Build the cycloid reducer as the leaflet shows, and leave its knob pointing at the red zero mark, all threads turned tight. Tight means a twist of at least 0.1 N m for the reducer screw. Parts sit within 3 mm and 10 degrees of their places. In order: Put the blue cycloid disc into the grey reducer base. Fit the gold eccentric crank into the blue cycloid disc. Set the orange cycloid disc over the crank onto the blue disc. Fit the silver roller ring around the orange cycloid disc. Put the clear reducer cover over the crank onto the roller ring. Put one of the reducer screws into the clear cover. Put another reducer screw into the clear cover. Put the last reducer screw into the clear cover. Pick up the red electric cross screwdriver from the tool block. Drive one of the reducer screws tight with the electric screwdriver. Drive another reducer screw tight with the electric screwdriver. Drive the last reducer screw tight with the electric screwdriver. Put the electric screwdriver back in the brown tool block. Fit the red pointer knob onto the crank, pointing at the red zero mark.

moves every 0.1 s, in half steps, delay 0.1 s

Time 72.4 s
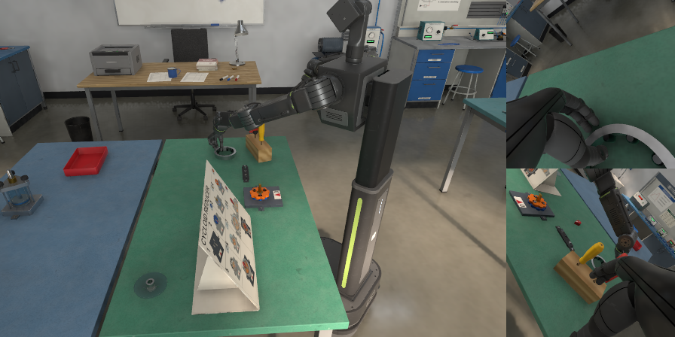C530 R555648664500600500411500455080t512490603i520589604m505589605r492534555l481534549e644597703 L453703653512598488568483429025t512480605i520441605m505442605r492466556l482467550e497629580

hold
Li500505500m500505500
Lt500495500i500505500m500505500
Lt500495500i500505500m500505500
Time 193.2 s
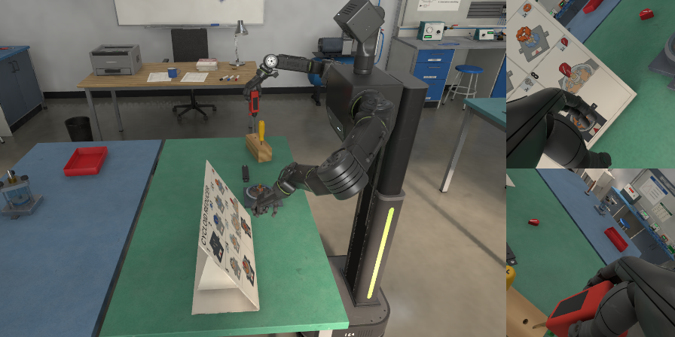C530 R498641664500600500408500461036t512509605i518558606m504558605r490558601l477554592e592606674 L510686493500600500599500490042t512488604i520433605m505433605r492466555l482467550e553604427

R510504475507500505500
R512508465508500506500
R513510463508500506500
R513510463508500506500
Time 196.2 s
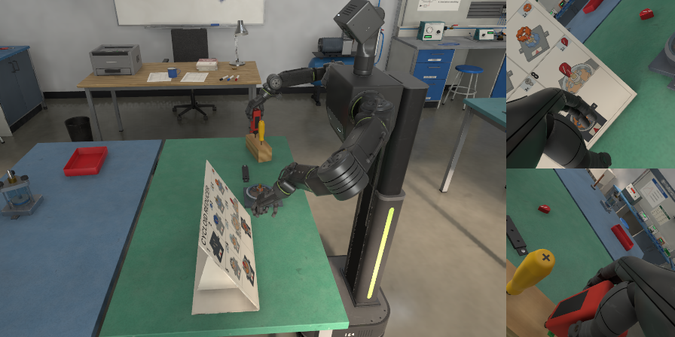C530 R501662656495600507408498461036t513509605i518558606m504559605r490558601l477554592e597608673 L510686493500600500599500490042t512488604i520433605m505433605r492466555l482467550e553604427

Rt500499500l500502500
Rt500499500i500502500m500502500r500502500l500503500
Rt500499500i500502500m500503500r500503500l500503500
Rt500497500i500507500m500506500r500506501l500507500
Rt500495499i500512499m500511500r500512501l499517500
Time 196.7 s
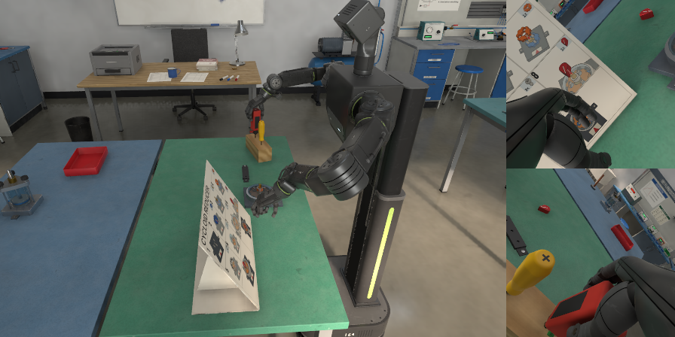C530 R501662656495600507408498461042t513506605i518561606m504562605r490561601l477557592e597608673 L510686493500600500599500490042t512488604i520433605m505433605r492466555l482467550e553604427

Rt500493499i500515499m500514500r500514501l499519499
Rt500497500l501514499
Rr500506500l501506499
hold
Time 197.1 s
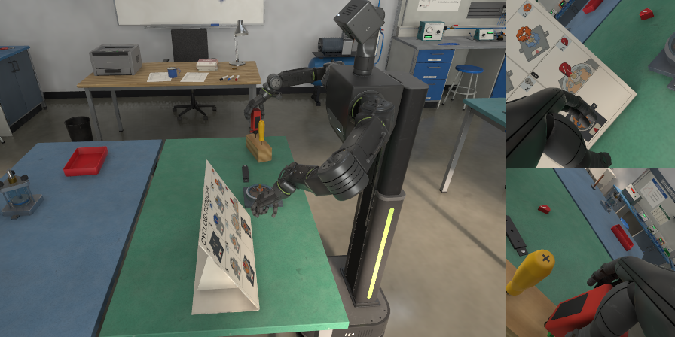C530 R501662656495600507408498461063t513501604i518577605m504576605r490576602l477578591e597608673 L510686493500600500599500490042t512488604i520433605m505433605r492466555l482467550e553604427

R502496499t500501500i499500500l500501500
R502480499
R502460499
R502438499
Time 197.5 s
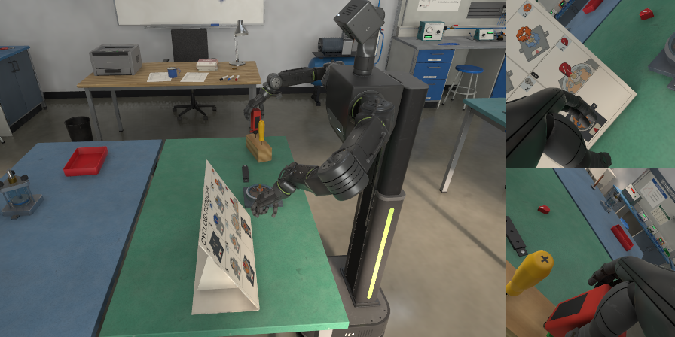C530 R501660656495600507408498461062t513502605i517577605m504576605r490577602l477578591e597608673 L510686493500600500599500490042t512488604i520433605m505433605r492466555l482467550e553604427

R503426500
R503418500e500500500
R502418499e496500501
R502426499e493500501
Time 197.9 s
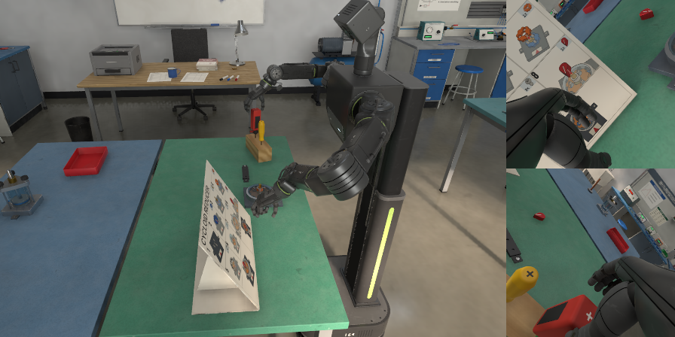C530 R501647656495600507408498461062t513502605i517577605m504577605r490577602l477578591e597608673 L510686493500600500599500490042t512488604i520433605m505433605r492466555l482467550e553604427

R502440499e491496502
R502462499e493500501
R503480497e496498501
Re497500500
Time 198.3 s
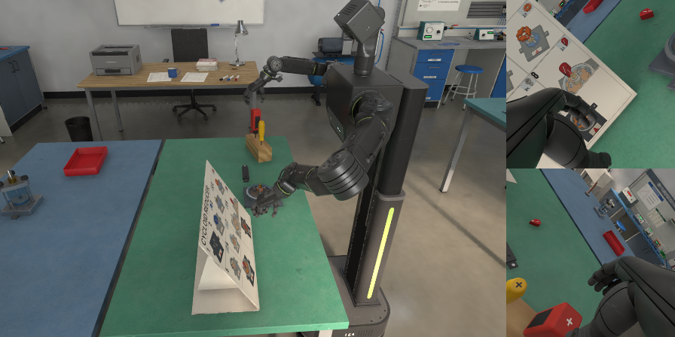C530 R501640656495600507408498461062t513502605i517577605m504577605r490577602l477578591e596608673 L510686493500600500599500490042t512488604i520433605m505433605r492466555l482467550e553604427

hold
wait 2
Ri500501500
Rt500497500i501504501m500502500r500494500l500499500
Rt500493500i502505501m501507500r500474492l502484502
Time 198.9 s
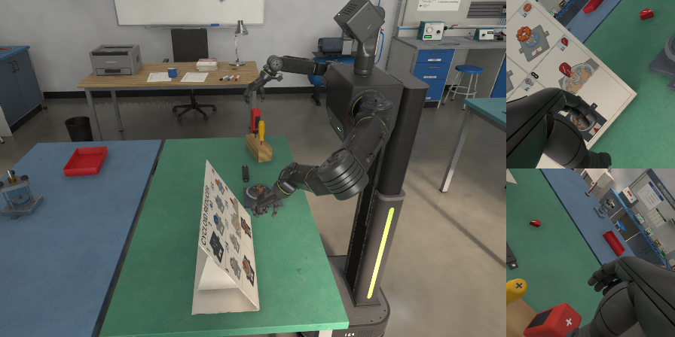C530 R501640656495600507408498461062t513502605i517577605m504577605r490577602l477578591e596608673 L510686493500600500599500490042t512488604i520433605m505433605r492466555l482467550e553604427

Rt500490499i502510499m501511500r501459472l505463492
Rt500491499i502507499m502511500r502465458l506456470
Ri501506499r502482465l503473459
Rr501496482l500493470
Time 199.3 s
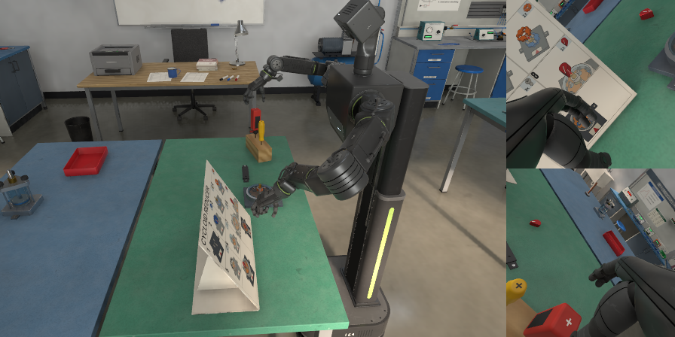C530 R501640656495600507408498461080t513491604i520587605m505588606r491534568l482534574e596608673 L510686493500600500599500490042t512488604i520433605m505433605r492466555l482467550e553604427

Rl500502485
Rr500501496
R500504487500498500500t500505501i500495501m500494500
R493514467500494500500t500510501i500489501m500489500l500500499
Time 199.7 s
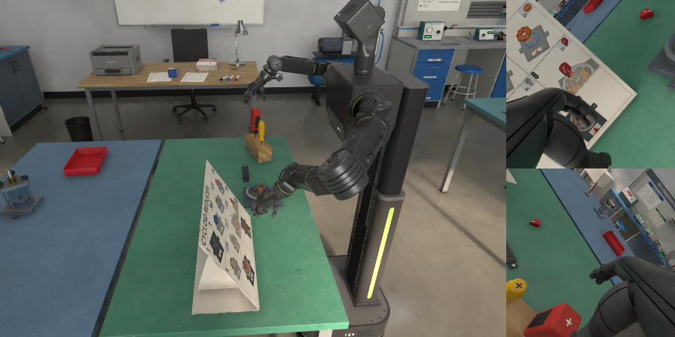C530 R501640656495600507408498461080t513490603i520589604m506590606r492534557l482533551e596608673 L510686493500600500599500490042t512488604i520433605m505433605r492466555l482467550e553604427

R483528438500490500500t500513501i500487501m500489500
R474542412499486498500t500513500i500489500m500489500
R467550391499484498500t500511500i500490500m500489500
R459554379497482497500t500503500i500500499m500498500
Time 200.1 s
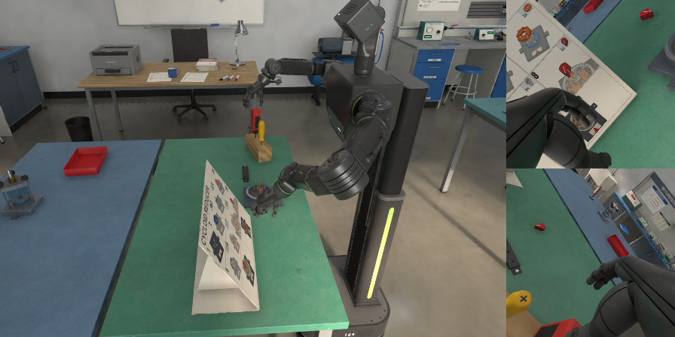C530 R498645646495600507410499456058t513504605i520574606m506576606r492534555l482533550e590604674 L510686493500600500599500490042t512488604i520433605m505433605r492466555l482467550e553604427

R454554376496480498500t500514499i500493500m500493499r500500498l500500498
R450554374496480498500t500503500i500497500m500496500r500499500l501500500
R445552375497480500500t500509499i500495500m500494499r500500499l500500499
R441554377497478500500t500497500i500499500m500498500r500500501l500500501
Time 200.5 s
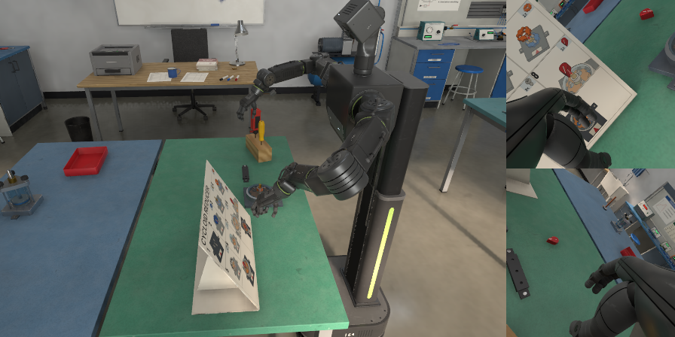C530 R490654627496600505415500447042t513514604i520568606m506569605r492534555l482533550e572597674 L510686493500600500599500490042t512488604i520433605m505433605r492466555l482467550e553604428

R437554378497478500500
R434554380496478498500
R431556383496480498500
R428558386496480498500
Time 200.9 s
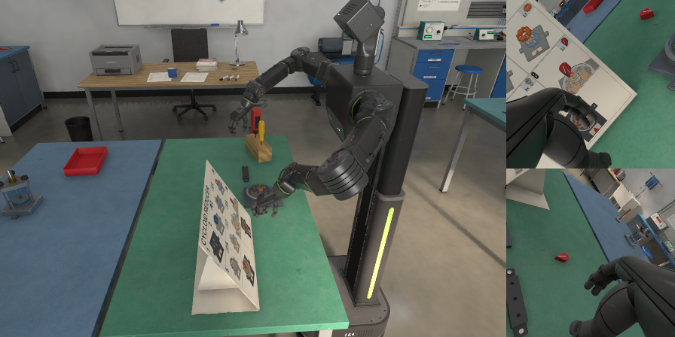C530 R480662608497600503422500437043t513512604i520567606m506567605r492534555l482533550e548592667 L510686493500600500599500490042t512488604i520433605m505433605r492466555l482467550e553604427

R423560389497480500500
R420564395497480500500
R418570402497480500500e386526392
R414576410497480500500e402546389
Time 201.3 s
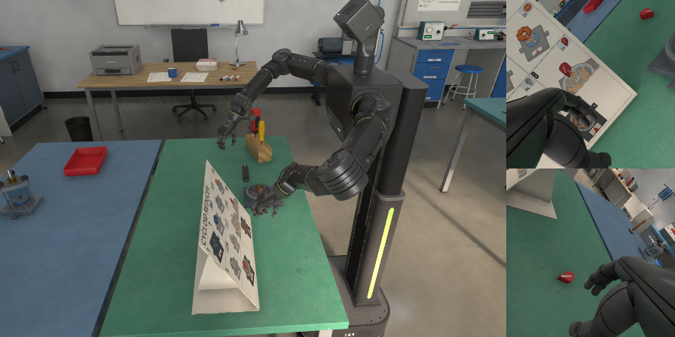C530 R467673591499600502430501429043t513511604i520567606m506567605r492534555l482533550e528594652 L510686493500600500599500490042t512488604i520433605m505433605r492466555l482467550e553604427

R414580421498482501500
R415584436498482501500
R427582452498484501500
R441572469498486501500
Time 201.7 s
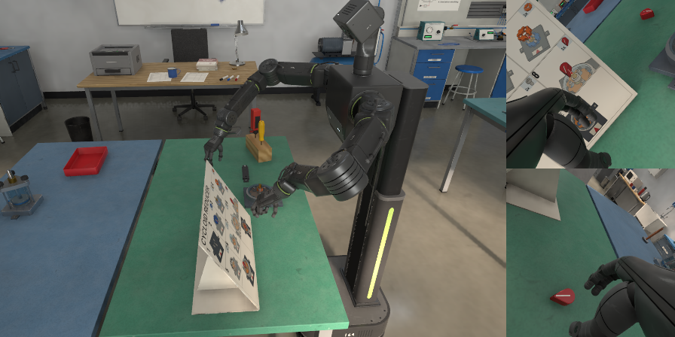C530 R454686578500600501438501422043t513511604i520567606m506567605r492534555l482533550e517607635 L510686493500600500599500490042t512488604i520433605m505433605r492466555l482467550e553604427

R462552483
R479530491498496501500
hold
hold
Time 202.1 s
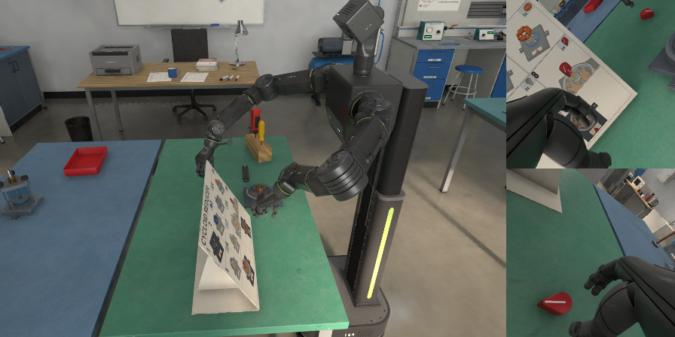C530 R447694575500600500442501419043t513511604i520567606m506567605r492534555l482533550e515615628 L510686493500600500599500490042t512488604i520433605m505433605r492466555l482467550e553604427

hold
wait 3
R503498503
hold
hold
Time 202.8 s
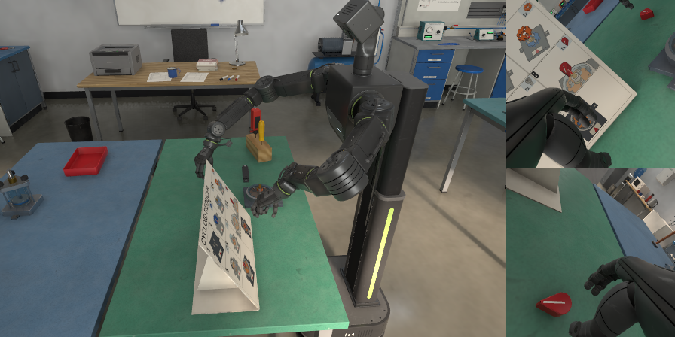C530 R447694575500600500442500419043t513511604i520567606m506567605r492534555l482533550e515616628 L510686493500600500599500490042t512488604i520433605m505433605r492466555l482467550e553604427

hold
R513514494500496500500
R524528485500494500500
R527536482500494500500
